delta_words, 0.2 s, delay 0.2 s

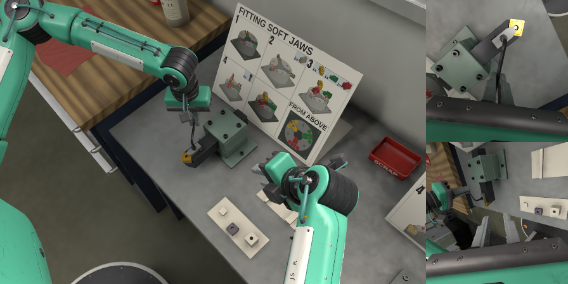R 9 702 349, -48 70 53, 46 71 -53, 24. L -159 800 575, -1 100 0, -99 -1 11, 5. Base. Camera 944, -11 84 53, 99 13 0

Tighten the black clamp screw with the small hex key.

R right 0 tipaway 0 L right 20 down 1 near 6 cw 18 close 5 B500500500
